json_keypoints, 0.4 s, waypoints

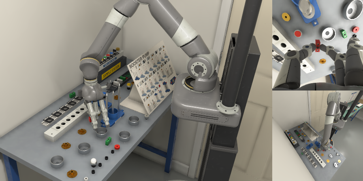R 537 67 955, -5 7 -100, -66 75 8, 9, tips 0 -17 176, 30 103 174, 0 16 178, -30 99 174. Base. Camera 140 1292 1903, 13 -84 -53, -98 -19 6
{"arm": {"points": [543.0, 59.2, 1074.9, 546.7, 56.3, 954.1, 527.4, 78.0, 956.6], "thumb": [0.0, -16.9, 175.7], "index": [30.3, 102.8, 173.5], "middle": [0.0, 15.5, 177.6], "ring": [-30.3, 98.9, 174.3]}, "base": [0.0, 0.0, 0.000]}

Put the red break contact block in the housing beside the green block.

{"arm": {"points": [584.9, -53.4, 1080.6, 585.5, -53.4, 960.2, 578.9, -34.6, 961.8], "thumb": [0.0, -9.3, 172.9], "index": [30.3, 108.7, 169.7], "middle": [0.0, 4.7, 173.7], "ring": [-30.3, 94.6, 176.2]}, "base": [-0.1, 0.0, 0.000]}
